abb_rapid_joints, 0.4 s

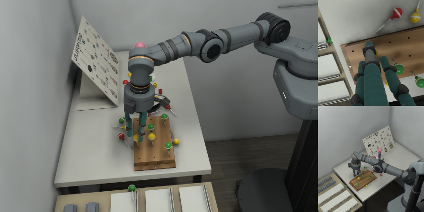R joints 37 -68 79 16 -31 94 -33, 673 181 106, 13 2 -99, 59 -80 7, 36. Torso joints 783. Base. Camera 522 1007 906, 6 -77 -63, -100 -4 -4
MoveAbsJ [36.8,-67.9,78.8,15.6,-31.4,94.2,-33.4], vmax, fine, tool0;
g_MoveTo 36.3;
Set_torso [783.1];
Set_base [0.0,0.0,0.0];

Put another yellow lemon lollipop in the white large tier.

MoveAbsJ [35.8,-66.6,80.4,17.3,-29.8,90.0,-32.1], vmax, fine, tool0;
Set_base [0.0,-0.1,0.0];
